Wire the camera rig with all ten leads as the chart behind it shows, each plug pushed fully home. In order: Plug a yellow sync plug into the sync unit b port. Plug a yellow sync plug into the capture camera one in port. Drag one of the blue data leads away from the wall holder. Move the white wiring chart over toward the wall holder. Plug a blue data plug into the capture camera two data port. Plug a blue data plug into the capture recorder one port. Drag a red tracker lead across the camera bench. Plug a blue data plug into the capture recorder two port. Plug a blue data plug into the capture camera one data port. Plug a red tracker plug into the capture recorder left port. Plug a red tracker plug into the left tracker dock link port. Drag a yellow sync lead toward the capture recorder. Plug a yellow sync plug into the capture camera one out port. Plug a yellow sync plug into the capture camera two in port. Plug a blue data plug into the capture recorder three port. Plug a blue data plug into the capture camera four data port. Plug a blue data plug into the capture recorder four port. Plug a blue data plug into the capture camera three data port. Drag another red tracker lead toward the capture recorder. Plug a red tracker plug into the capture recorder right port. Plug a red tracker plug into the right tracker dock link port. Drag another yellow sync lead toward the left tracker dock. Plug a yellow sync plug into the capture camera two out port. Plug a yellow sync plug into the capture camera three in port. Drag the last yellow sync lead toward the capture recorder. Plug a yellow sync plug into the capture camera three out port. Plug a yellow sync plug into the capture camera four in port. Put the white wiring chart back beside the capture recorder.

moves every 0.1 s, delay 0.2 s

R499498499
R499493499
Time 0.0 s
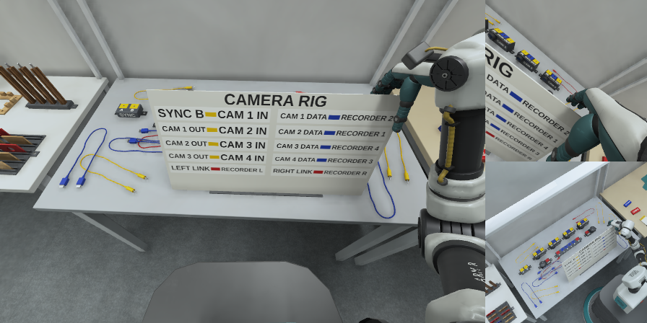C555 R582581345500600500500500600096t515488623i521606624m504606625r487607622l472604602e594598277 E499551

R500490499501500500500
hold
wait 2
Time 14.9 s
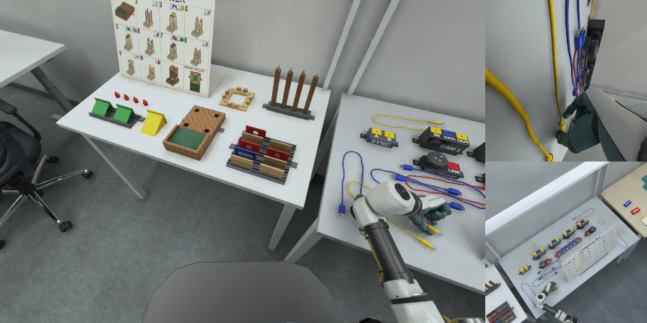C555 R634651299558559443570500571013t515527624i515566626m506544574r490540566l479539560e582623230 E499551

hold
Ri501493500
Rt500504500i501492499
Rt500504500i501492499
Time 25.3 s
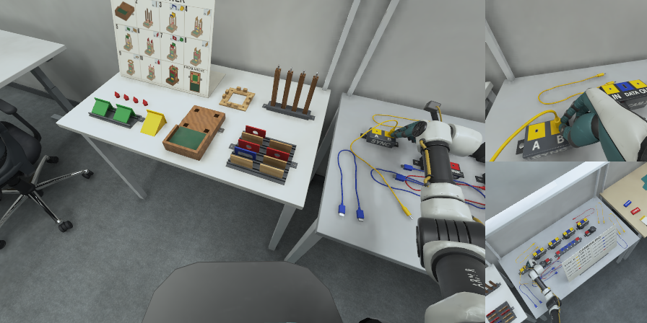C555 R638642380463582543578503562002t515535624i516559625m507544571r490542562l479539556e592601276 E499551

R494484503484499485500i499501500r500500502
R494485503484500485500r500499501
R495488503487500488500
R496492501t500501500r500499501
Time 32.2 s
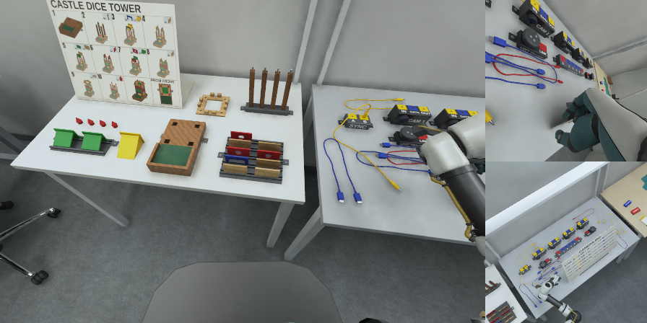C555 R644621321526591467578500562013t515527624i515566626m506544574r490540566l478539559e611596243 E499551

hold
R498498500
hold
hold
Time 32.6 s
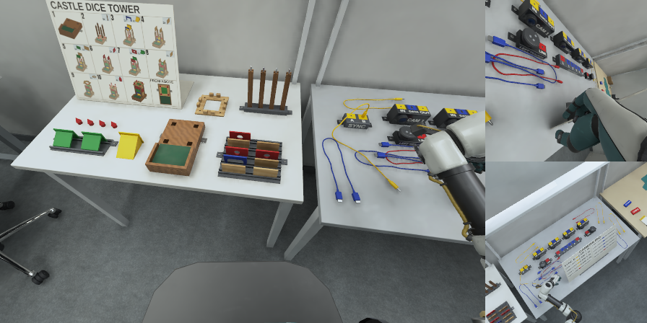C555 R643620322526591467578500562013t515527624i515566626m506544574r490540566l478539559e610597244 E499551

hold
hold
R495501502499501499500
R491504505498502499500
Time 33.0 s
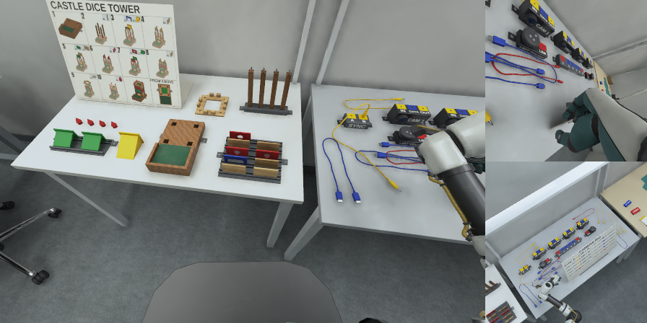C555 R643621321526591467578500562013t515527624i515566626m506544574r490540566l478539559e610597244 E499551

R484511510497504498500
R479514514496505497500
R471520519494507496500
R466523522493508495500
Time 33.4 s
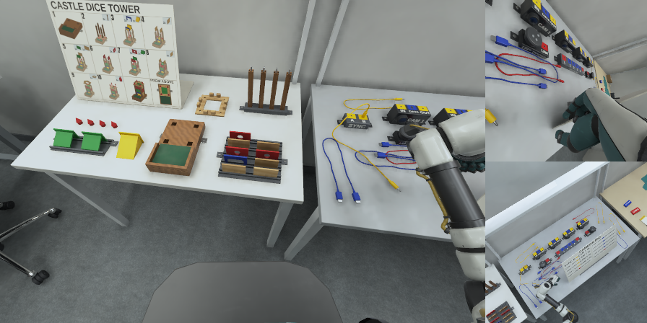C555 R640623324526589464581500559013t515527624i515566626m506544574r490540566l478539559e598609254 E499551

R464525523493508495500
R466523521493508495500
R473518517494506496500
R480513512496505497500
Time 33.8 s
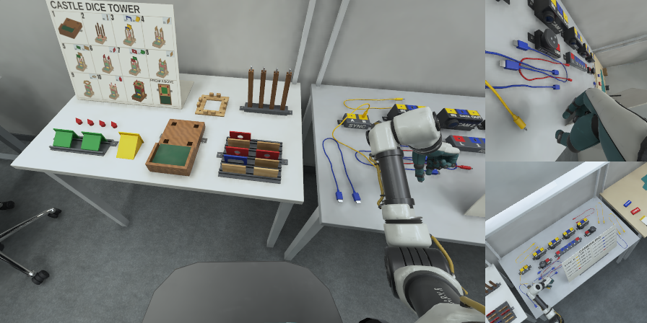C555 R628632332527584453586501551013t515527624i515566626m506544574r490540566l478539559e576617270 E499551

R490506506
hold
R499498499
hold
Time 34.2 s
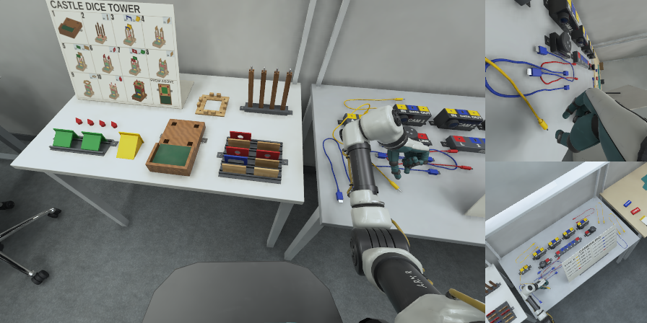C555 R621637336527581448589500546013t515527624i515566626m506544574r490540566l478539559e569617275 E499551

hold
hold
R499504499495500497500
R500510498490500494500
R499514498486500492500
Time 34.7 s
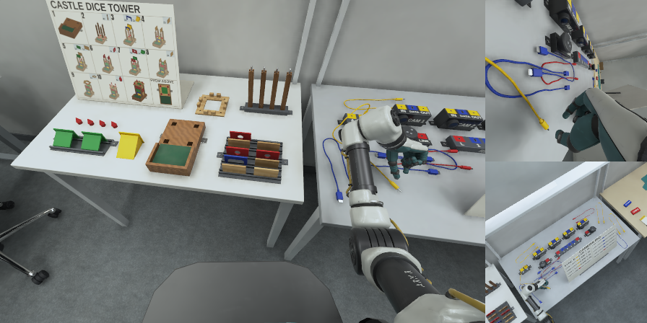C555 R621637336527581448589500546013t515527624i515566626m506544574r490540566l478539559e568617275 E499551

R500513497486501492500
R500514497486501493500
R501514497487500493500
R500515498491500495500
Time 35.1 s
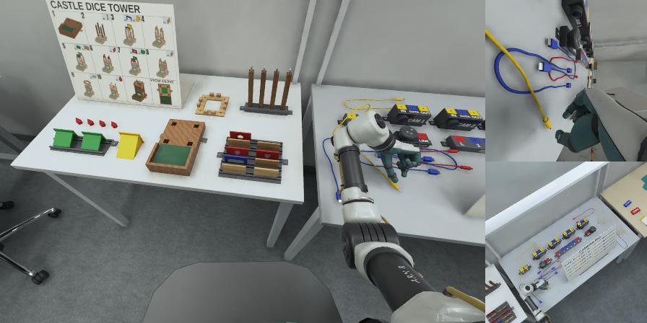C555 R622642335533568434589500545013t515527624i515566626m506544574r490540566l478539559e564615280 E499551

R499515498
R499513499
R499510499
hold
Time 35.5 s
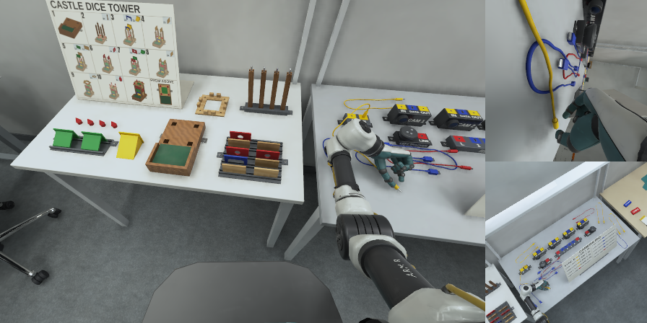C555 R622648334536558427589500545013t515527624i515566626m506544574r490540566l478539559e562614282 E499551

R499501499
hold
hold
Rt501505500i500495500
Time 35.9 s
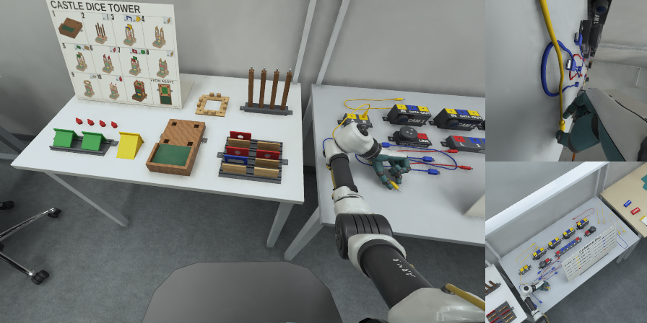C555 R623650335537558428589499545013t514527624i515566625m506544574r490540566l478539559e562614282 E499551

hold
Rt501506500i501494500
Rt501505500i501492500
R499500498500500501500t501505500i501492499
Rt500505500i501490499
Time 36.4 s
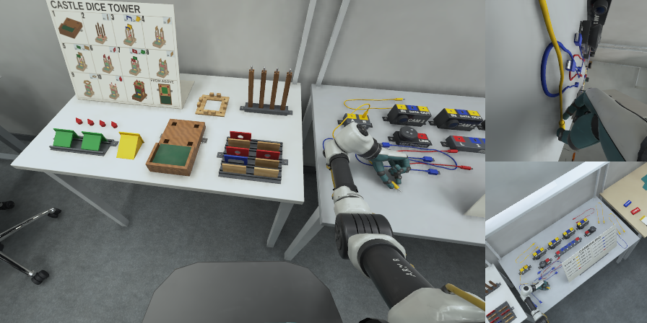C555 R623650335537558428589499545006t514533625i515563627m506544574r490540566l478539559e562614282 E499551

Rt500505500i501490499
Rt500501500i501494499
Rt502508497i502490496m500500499l500500499
Rt503515494i503485493m500500497r500500497l501500497
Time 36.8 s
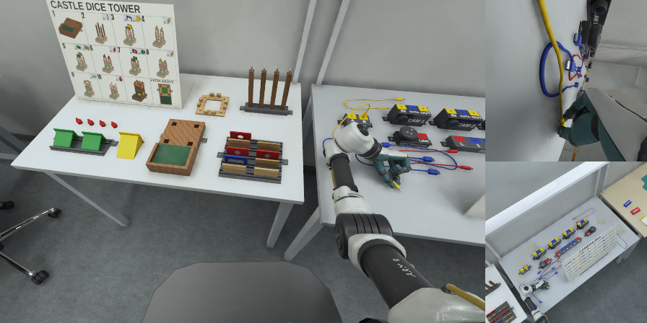C555 R623650335537559428589499545001t514535625i515558627m506544574r490540566l478539559e562614282 E499551

Rt503519492i503481491
Rt502517494i504480492m500500497r500500497l501501497
Rm500500497r500500497
Rm500500497l500500498
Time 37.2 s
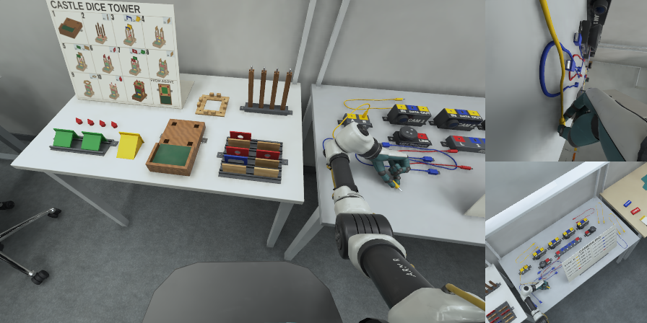C555 R623650335537559428589499545000t515538624i516558626m506544571r491540563l479540556e562614282 E499551

Rm500500497r500500497l500500498
hold
Ri501479492m500500497r500501497l500501498
hold
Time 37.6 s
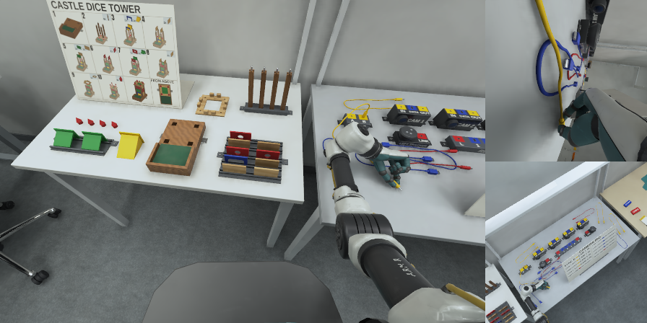C555 R623650335537558428589499545000t515538624i518558626m506544568r491540559l479540554e562614283 E499551

R497502499t503516494m500500497r499501498l500501498
R498499499
R498495498
R498491498m500501498r500502499l500501499
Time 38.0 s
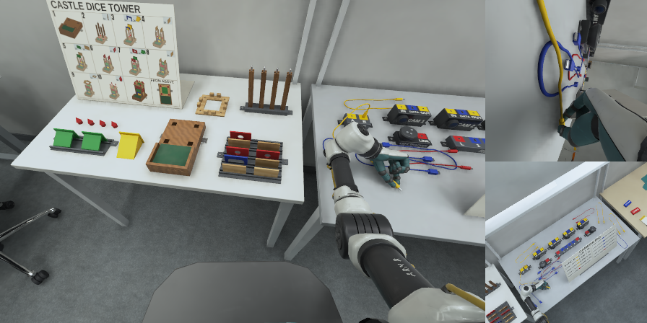C555 R623650335537558428589499545000t515537624i517558627m507544564r490541557l478541552e562614282 E499551

R498487498t503514495i501483493
R499483499t503509497i500488495
R499485499t502508498i500490497
R500490499i501491497m500500501
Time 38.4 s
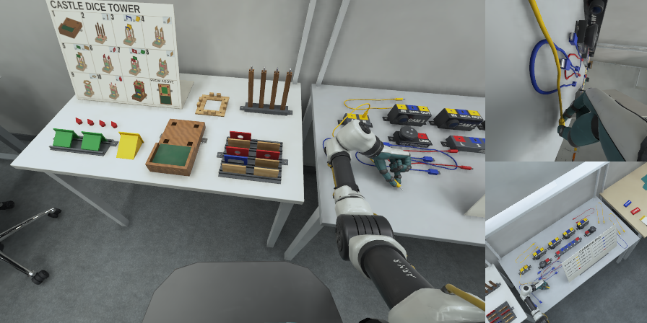C555 R622646334536559428589500545000t516536624i516557626m507545562r490542556l478542551e562614281 E499551

Rl500499501
hold
hold
R498490501505500502500
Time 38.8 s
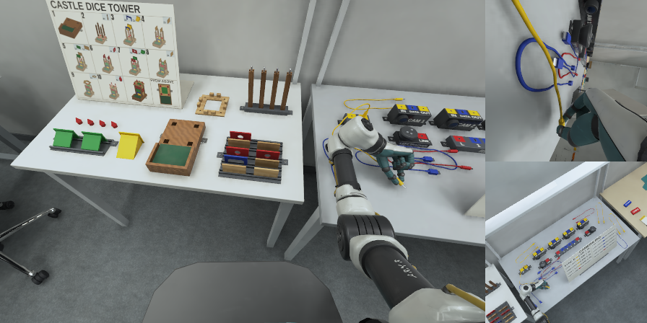C555 R622644334536559428589500545001t517536625i516557626m507545563r490543556l478541551e563614281 E499551

R496483504510499504500
R494480507517498507500
R493484509521498510500
R492486511526498512500
